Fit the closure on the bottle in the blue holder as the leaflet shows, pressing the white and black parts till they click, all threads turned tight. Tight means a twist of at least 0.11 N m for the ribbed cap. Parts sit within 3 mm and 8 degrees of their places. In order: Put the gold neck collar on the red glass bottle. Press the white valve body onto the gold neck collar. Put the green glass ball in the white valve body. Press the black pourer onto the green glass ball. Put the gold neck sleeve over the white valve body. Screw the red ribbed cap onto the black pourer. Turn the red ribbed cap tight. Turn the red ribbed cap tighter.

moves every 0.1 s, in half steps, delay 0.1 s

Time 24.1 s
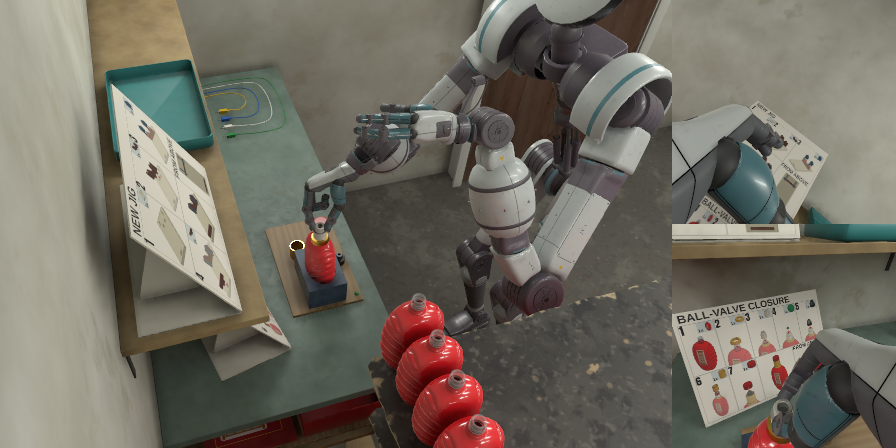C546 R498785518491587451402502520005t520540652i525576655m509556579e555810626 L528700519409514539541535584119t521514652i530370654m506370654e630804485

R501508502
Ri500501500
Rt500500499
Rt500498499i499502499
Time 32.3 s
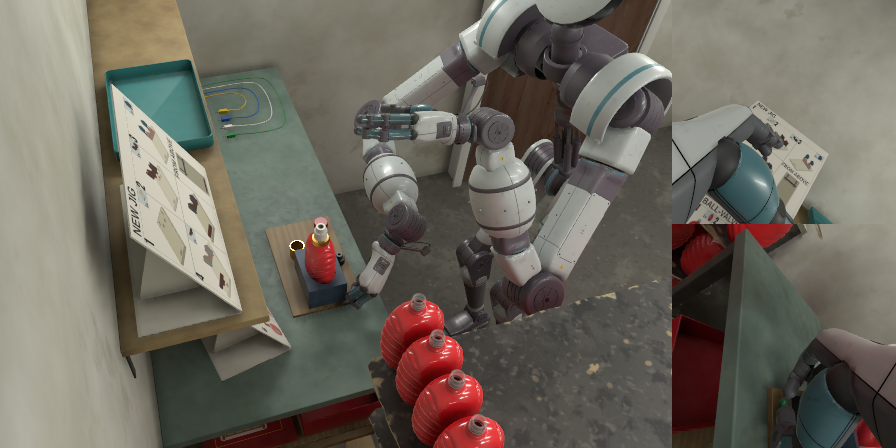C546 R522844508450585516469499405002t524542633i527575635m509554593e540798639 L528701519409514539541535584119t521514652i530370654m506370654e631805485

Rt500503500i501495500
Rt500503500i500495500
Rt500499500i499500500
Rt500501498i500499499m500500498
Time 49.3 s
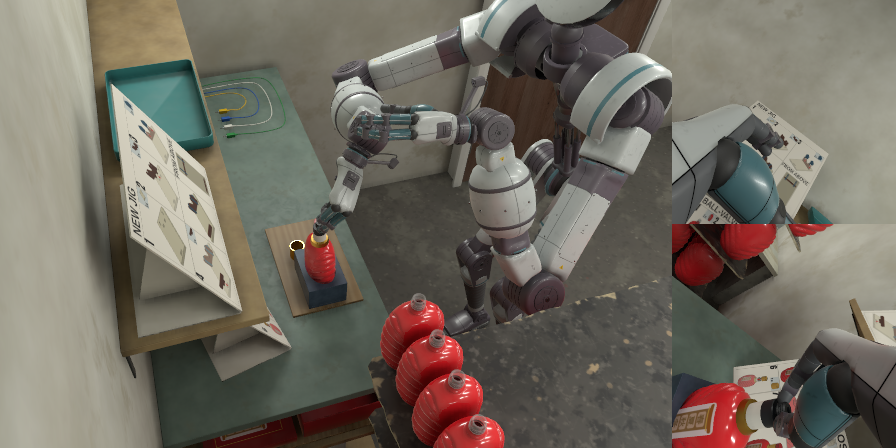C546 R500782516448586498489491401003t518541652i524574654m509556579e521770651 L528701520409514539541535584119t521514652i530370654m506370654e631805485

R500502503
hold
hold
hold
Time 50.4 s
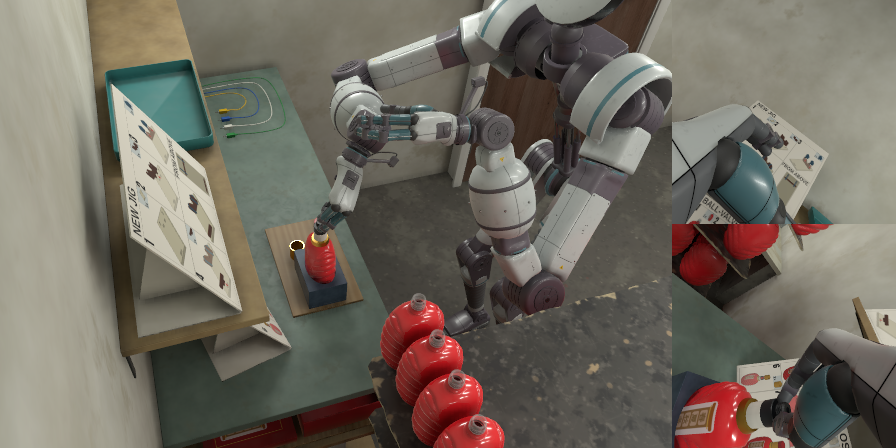C546 R500782517450587500489493401003t519541652i524574654m509556579e521769651 L528701519409514539541535584119t521514652i530370654m506370654e631805485

Rt508546477i509454474m500500499
hold
hold
R502496499
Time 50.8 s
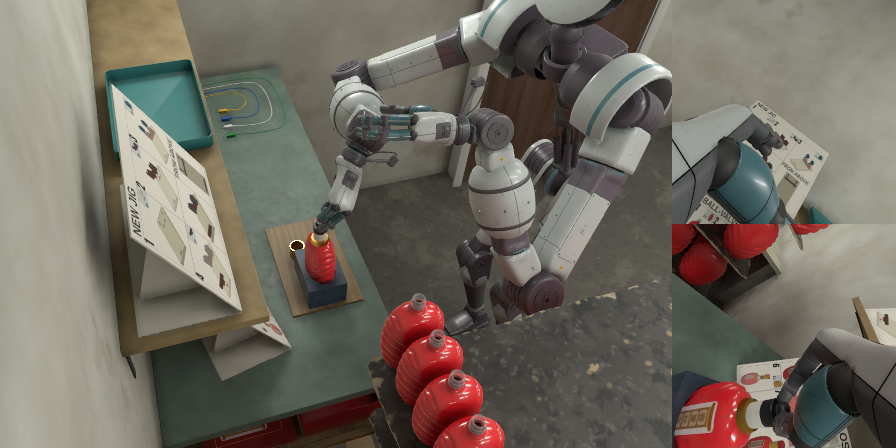C546 R500782517450587500489493401003t519541652i525574654m509556578e521769651 L527701519409514539541535584119t521514652i530370654m506370654e631805485

R502492499
hold
hold
hold
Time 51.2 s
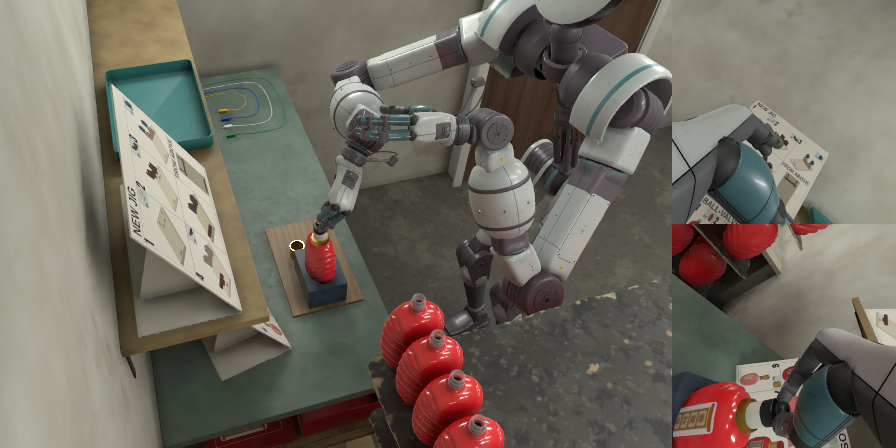C546 R500781517450587500489494401003t519541652i525574654m509556578e521769650 L527701519409514539541535584119t521514652i530370654m506370654e631805485

R503500500t505535485i506464482
R501504502t502513497i502487496
R501506502t500499500i500501500
hold
Rt500500499i500501500
R500498500i500501500
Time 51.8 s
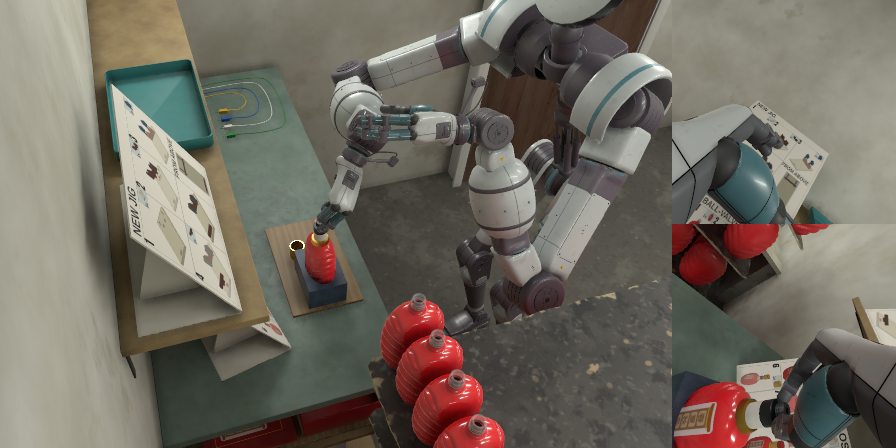C546 R500781517450586500489494401007t518538653i525575655m509556578e521769651 L528701519409514539541535584119t521514652i530370654m506370654e631805485

R500478500t500499500i499503500
R497458503499502498500t501494500i499508500m500499504
R489454515492512494500t502490501i498511500m500499507
R480470529487522487500t502489501i498512500m500500507
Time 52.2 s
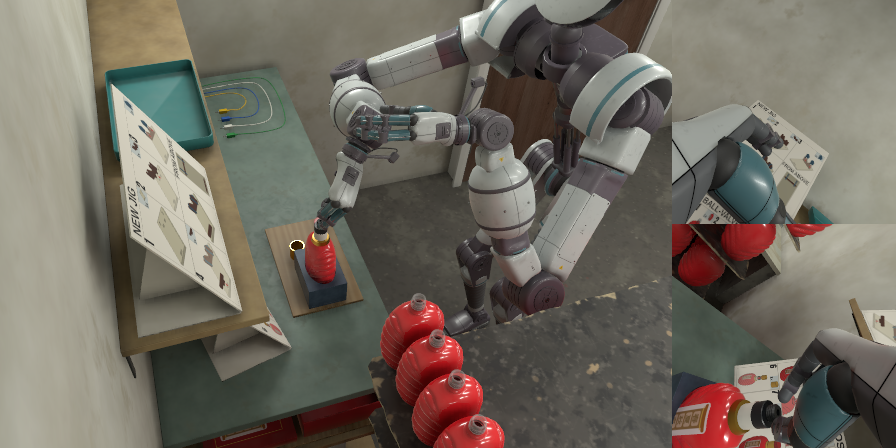C546 R500777517450587500488494401010t519537652i524579655m509555579e520767650 L527701519409514539541535584119t521514652i530370654m506370654e631805485

R477494535483526483500t502489501i498511500m500500508
R477510532482528484500t501489500i498511500m500500507e515520534
R480524527482528484500t501489500i499511500m500499506
R482530522482530484500i499507500m500500504
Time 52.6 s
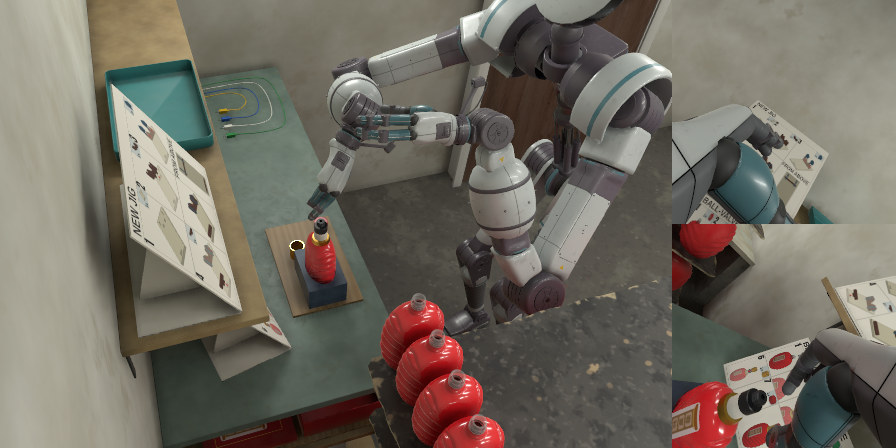C546 R495775524461592498467484407032t521522653i522595655m509554590e523771657 L527701520409514539541535584119t521514652i530370654m506370654e631805485

R485538520482530484500
R485538520482530484500i500501500
R484538521482528484500
R485540520482528484500
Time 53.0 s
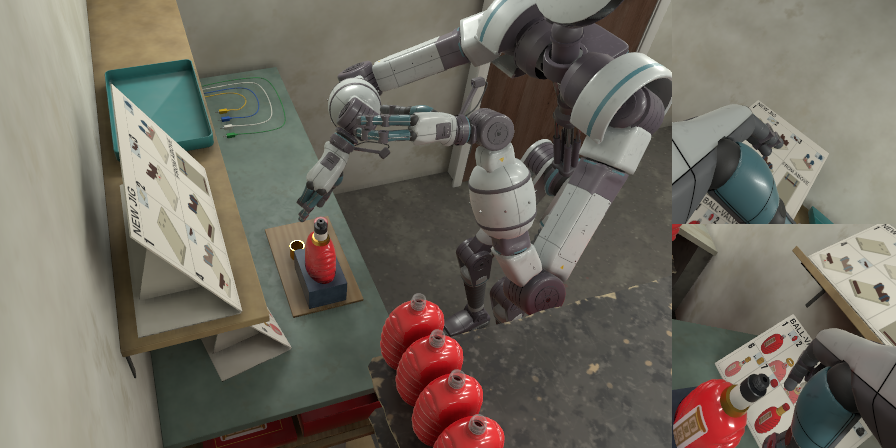C546 R493782528471595493448478418041t521516653i521600655m509554593e527777660 L528701519409514539541535584119t521514652i530370654m506370654e631805485

R487542519482528484500
R487542519482530484500
R487542519482530484500
R488542517482530484500
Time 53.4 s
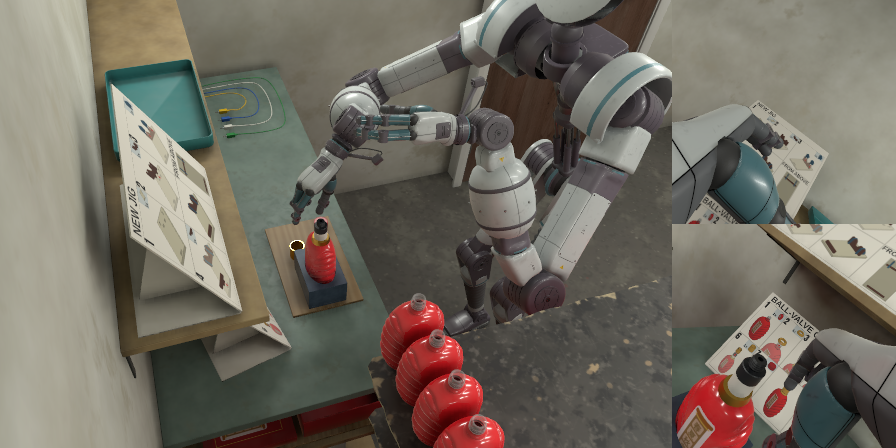C546 R490791532480597485429475434041t522516653i521600655m509554593e534786664 L527701519409514539541535584119t521514652i530370654m506370654e631805485

R488544520483528486500
R488544520483528486500e534534516
R488544520482530484500e534534513
R487544519482530484500
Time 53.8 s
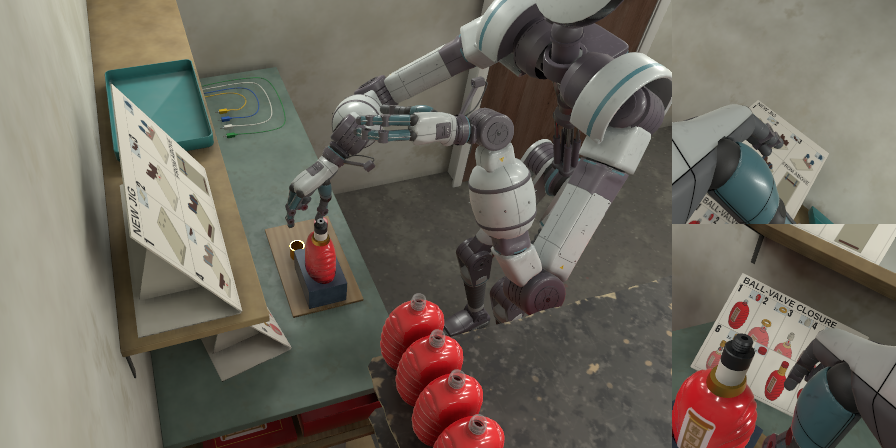C546 R488800535488596475414477454041t522516653i521600655m509554593e541794667 L528701519409514539541535584119t521514652i530370654m506370654e631805485

R487546519482530484500
R488544517482528484500
R490544519482528484500
R490544519483530486500
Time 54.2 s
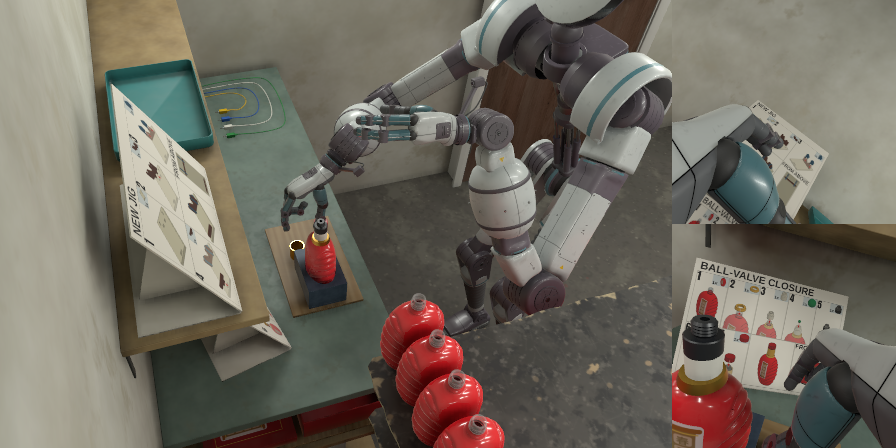C546 R485809539493593464404484477041t522516653i521600655m509554593e550802668 L527701519409514539541535584119t521514652i530370654m506370654e631805485

R490544519483530486500
R490546519482528484500
R491546518483526486500e538528499
R493546514488522489500e533524499
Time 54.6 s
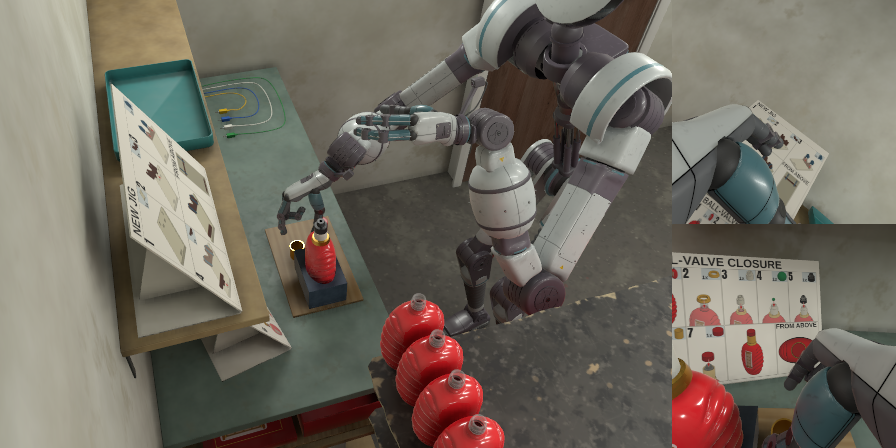C546 R483818543495588452400494500041t522516653i521600655m509554593e559810668 L528701519409514539541535584119t521514652i530370654m506370654e631805485

R494542508493514495500e524516498
R497536503
R502522499500500500500
hold
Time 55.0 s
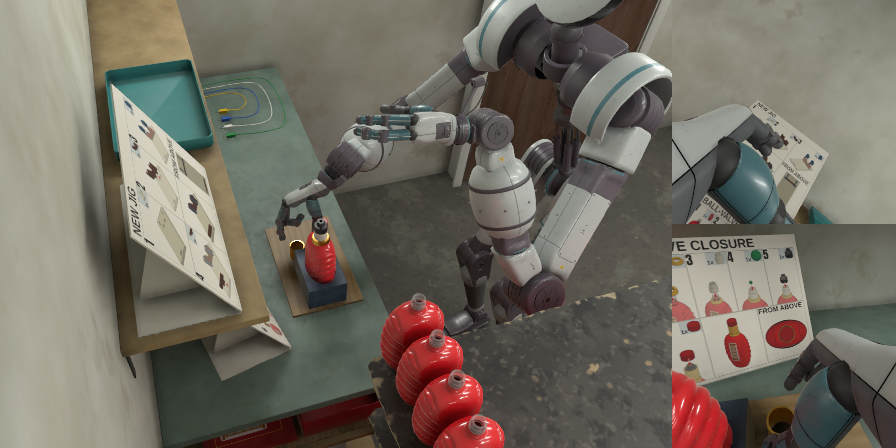C546 R482827544494585447401500511041t522516653i521600655m509554593e565814668 L528701519409514539541535584119t521514652i530370654m506370654e631805485

R500500500
hold
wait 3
R502498499
hold
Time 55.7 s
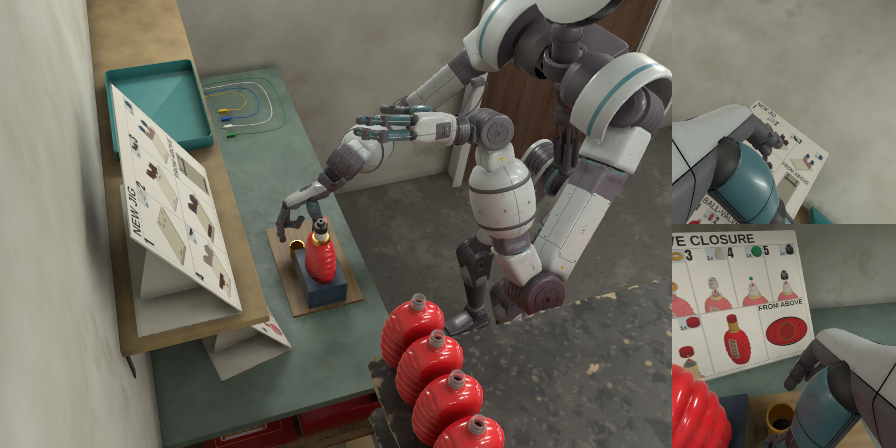C546 R482828544495585448401500510041t522516653i521600655m509554593e565814669 L527701519409514539541535584119t521514652i530370654m506370654e631805485

R500498500
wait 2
R499522498t500504500i500497500
R497540497t500505500i500495500
R497540497t500505500i500495500
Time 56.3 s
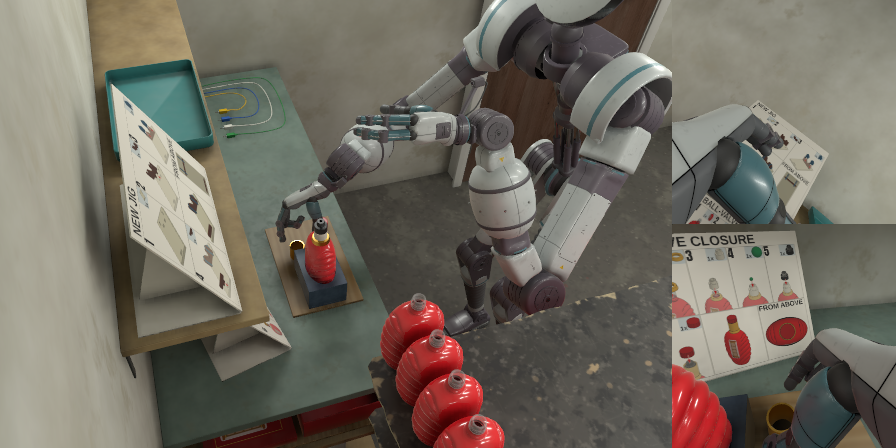C546 R482829544495585448401500510041t522516653i521600655m509554593e565814668 L528701519409514539541535584119t521514652i530370654m506370654e631805485

R497524500t500504500i501495500
Rt500504500i501494500
hold
R500498500t500504500i500494500
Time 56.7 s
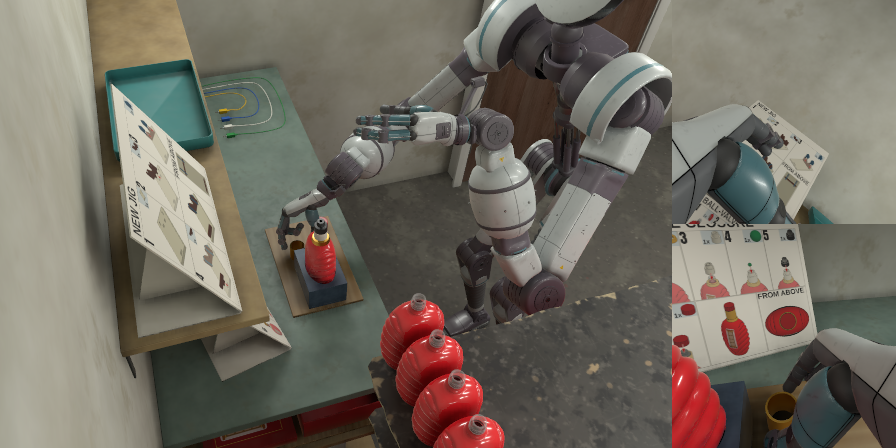C546 R482835544495585448401500510032t521522653i522593655m509554593e567816668 L527701519409514539541535584119t521514652i530370654m506370654e631805485

Rt500504500i500495500
Rt500504500i500495500
Rt500504500i501494500
Rt500504500i501494500
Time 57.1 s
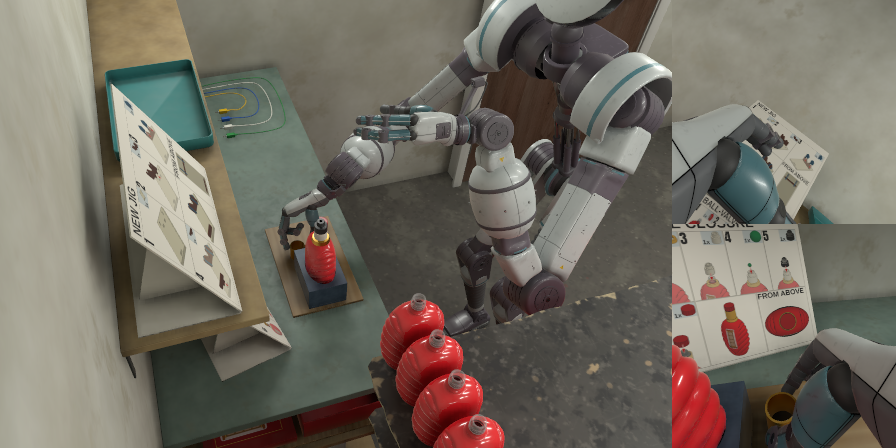C546 R482835544495585448401500510024t521526653i522587655m509554593e567816668 L527701519409514539541535584119t521514652i530370654m506370654e631805485

R500496500i500496499m500500499
R500480500t501508498i501492498m500500496
R500460500t501512497i501489497
R502436499500502500500m500500496e478488495
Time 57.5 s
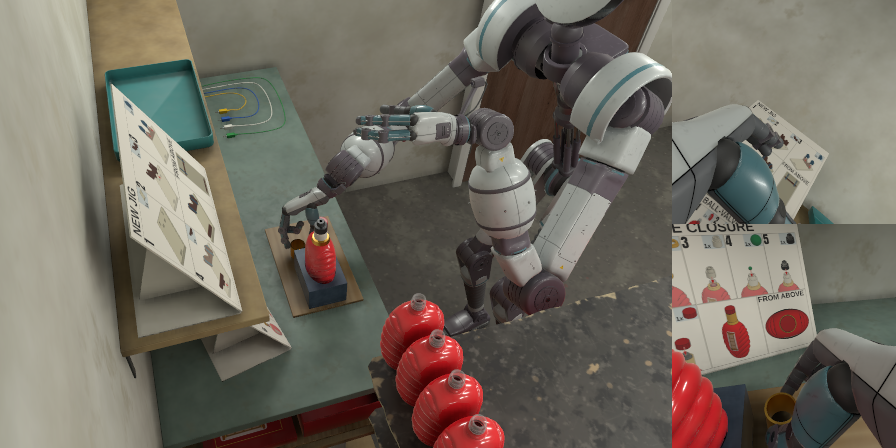C546 R482832544495585448401500510022t521527653i523585655m509555591e567816668 L527701519409514539541535584119t521514652i530370654m506370654e631805485

R503420495t501513498i502488498m500500496e471484490
R505406493499502498500m500500496e466482481
R506398492499504498500m500500496e463480474
R508396491
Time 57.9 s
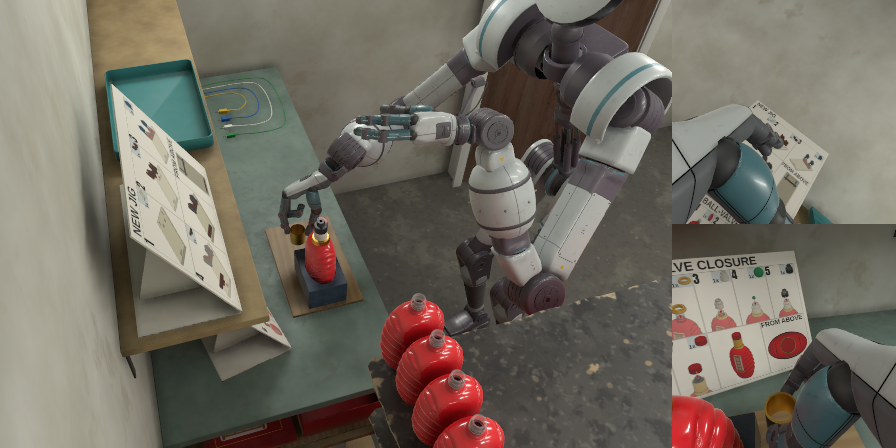C546 R483812543493584447401500513022t522528653i523585655m509555585e560812664 L527701519409514539541535584119t521514652i530370654m506370654e631805485

R507396489500502500500m500500496
R505396491502502499500
R507396489502504499500m500500496e453468456
R510396484500504500500e452466451
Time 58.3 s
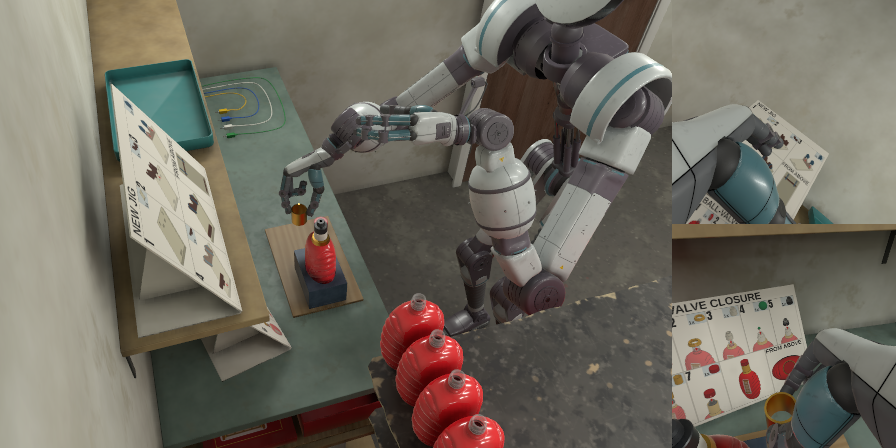C546 R484789541492585447401500515022t522528653i523585655m509555581e551806656 L527701519409514539541535584119t521514652i530370654m506370654e631805485

R515400477m500501498e454466445
R525412464500504500500e461470431
R535424448
R545454432503504500500
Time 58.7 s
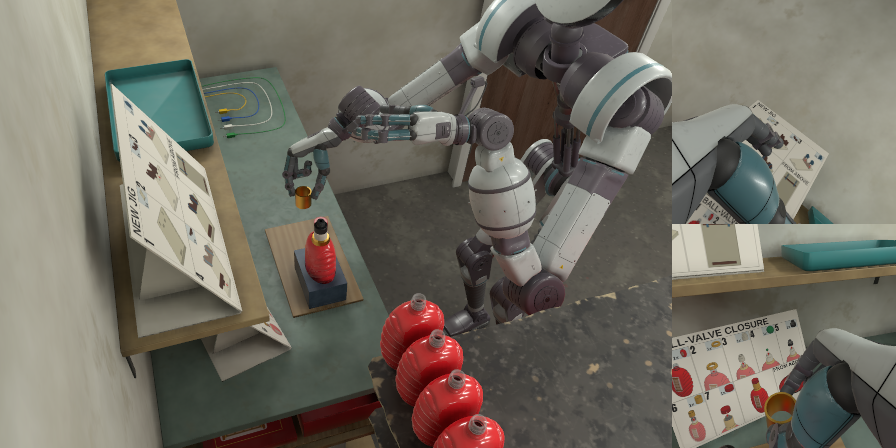C546 R489770533491584447402500518022t522528653i523585655m509556579e543800642 L527701520409514539541535584119t521514652i530370654m506370654e631805485

R551482424503504500500
R546500433e504500439
R534510453e506502464
R516520479e510508490
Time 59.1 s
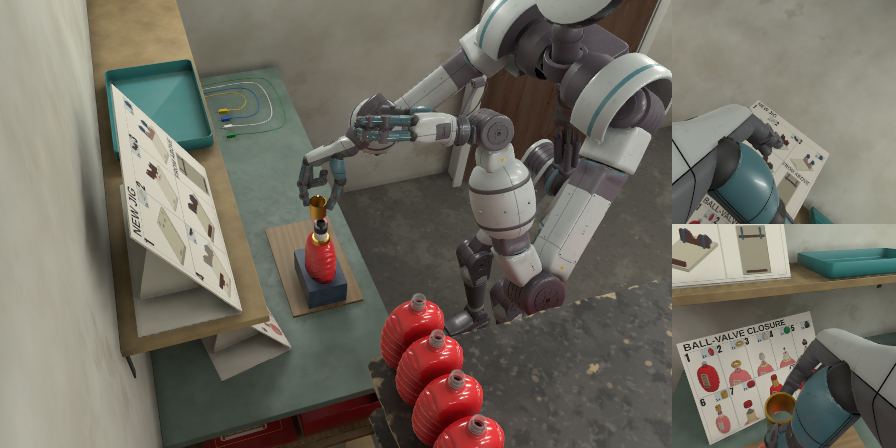C546 R498768521489585448402500520022t522528653i523585655m509556579e543799630 L528701519409514539541535584119t521514652i530370654m506370654e631805485

R503524495499500498500e512512505
R498516501
hold
hold
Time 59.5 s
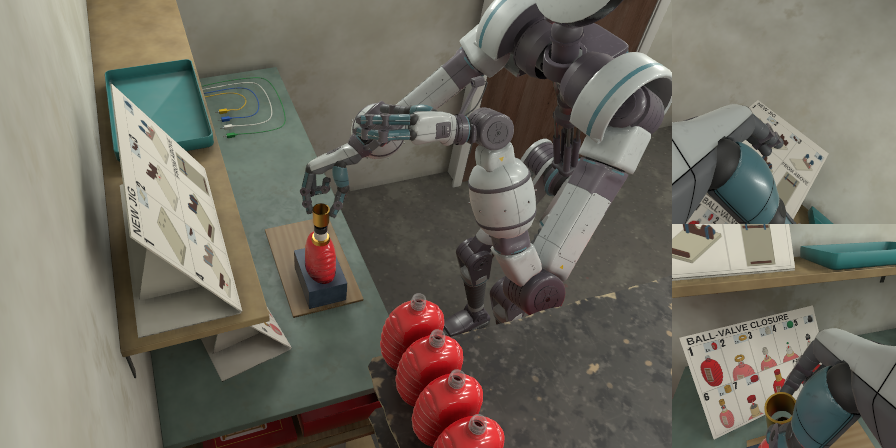C546 R499772519490585448402500520022t522528653i523585655m509556579e545801629 L527701520409514539541535584119t521514652i530370654m506370654e631805485

hold
R500506500
R500510500501500502500
R500512500
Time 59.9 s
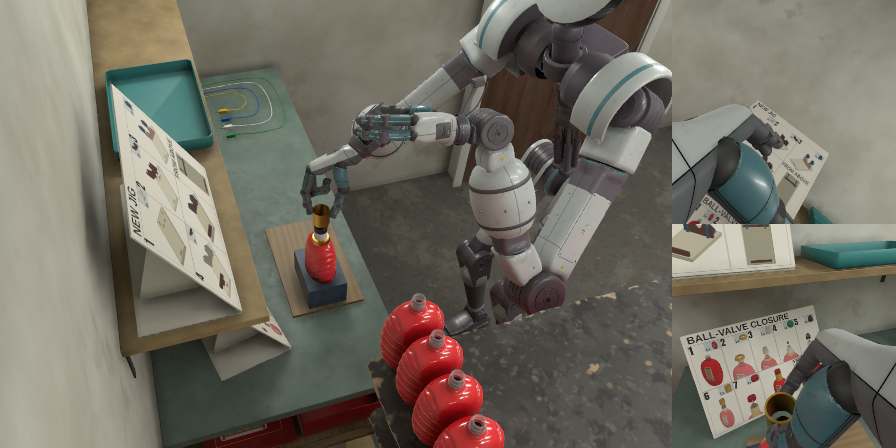C546 R499773519490585448402500520022t522528653i523585655m509556579e545801630 L527701519409514539541535584119t521514652i530370654m506370654e631805485

R500514500501500502500
R500522500
R500530500
R500534500
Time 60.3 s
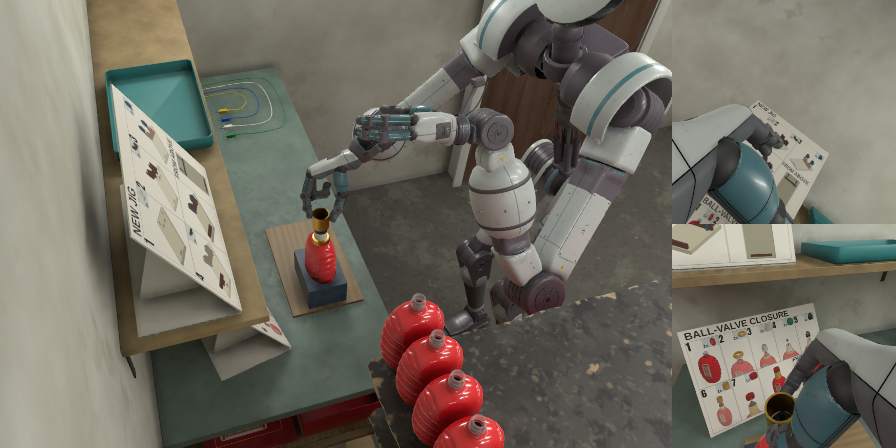C546 R499778519489585449402499520022t522528653i523585655m509556579e547803631 L528701519409514539541535584119t521514652i530370654m506370654e631805485

R500534500
R500532500e508510516
R500532500
R500522500
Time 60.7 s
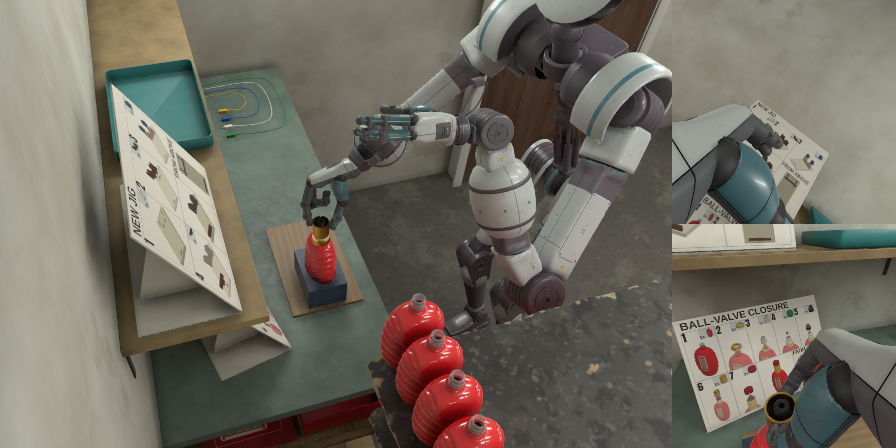C546 R499785519489585449402499520022t522528653i523585655m509556579e549806635 L527701519409514539541535584119t521514652i530370654m506370654e631805485

R500512500
hold
hold
hold
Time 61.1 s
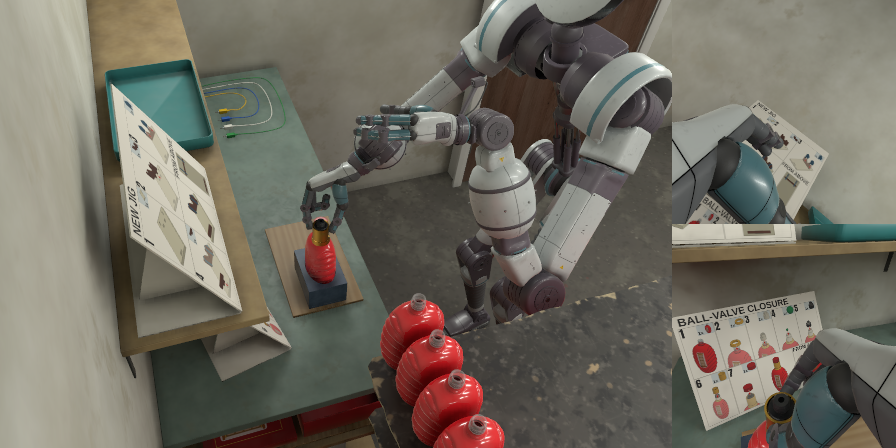C546 R499786519489585449402499520022t522528653i523585655m509556579e550806635 L528701519409514539541535584119t521514652i530370654m506370654e631805485

R500502500t501506499i501494499
Rt499500500i500499500
Rt500499500i500501500
R500496500
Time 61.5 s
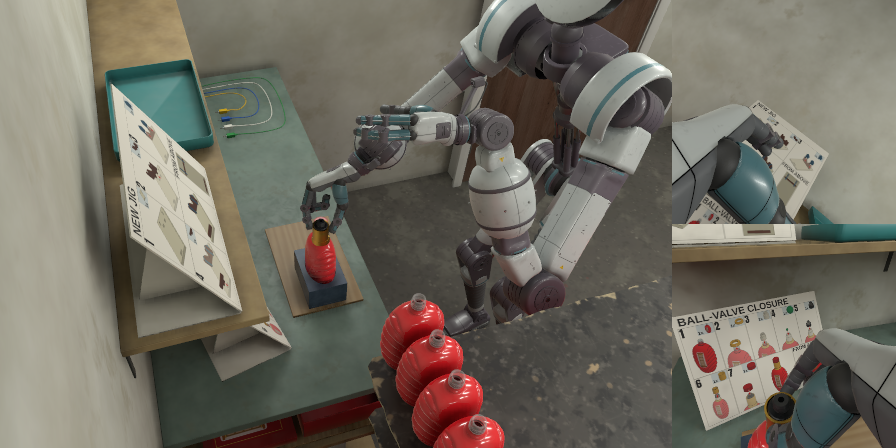C546 R499786519489585449402499520024t522527653i523586655m509556579e550806635 L528701519409514539541535584119t521514652i530370654m506370654e631805485

R500484500t500499500i500501500
R500470500i500501500
R500464500t500495500i499505500m500500501
R500468500t500494500i499508499m500499506
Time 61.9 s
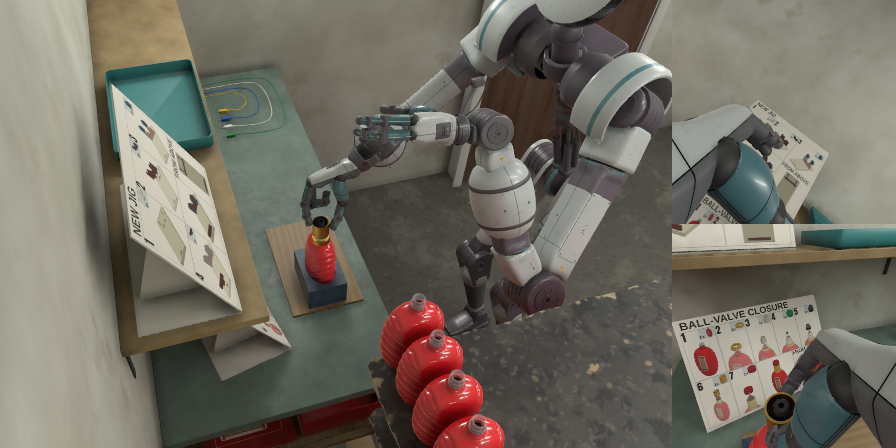C546 R499781519489585449402499520027t521525653i523588655m509556579e548805633 L527701519409514539541535584119t521514652i530370654m506370654e631805485

R500480500t500495500i499506499m500500507
Rt500499500m500500507
Rt500501500m500500507
Rm500499506
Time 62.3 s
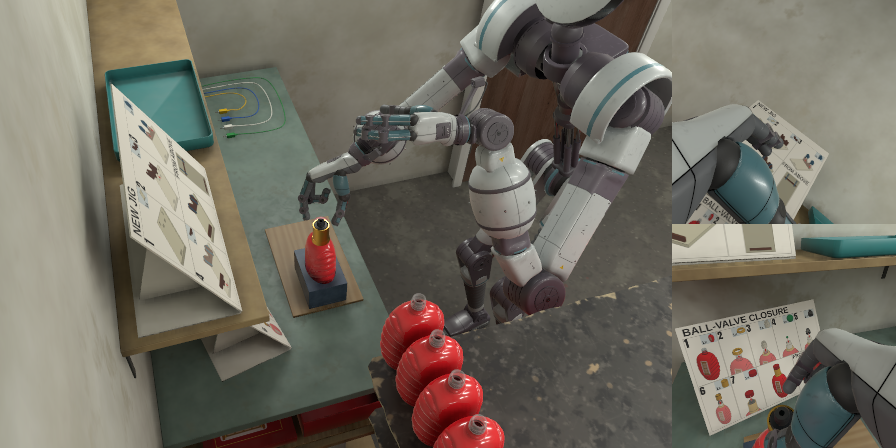C546 R499779519489585449402499520034t521521653i522594654m509555587e547804632 L527701519409514539541535584119t521514652i530370654m506370654e631805485

Rt500501500m500499505
Rt500497500i501505501m499500507
Rt500486501i504516502m498506527
Rt500473500i505528500m498532552
